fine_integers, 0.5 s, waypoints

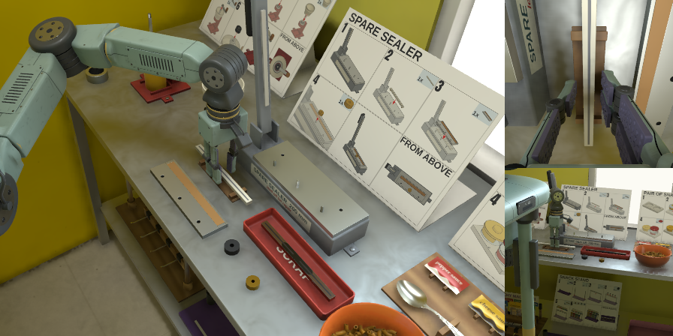R 683 -39 815, 0 0 -100, -100 -4 0, 30. Camera 275 -727 1574, 42 59 -69, 84 -54 5
68302,-3863,81476,-22646,21745,-30,3038

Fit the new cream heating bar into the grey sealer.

68302,-3867,81502,-22639,21745,-27,941
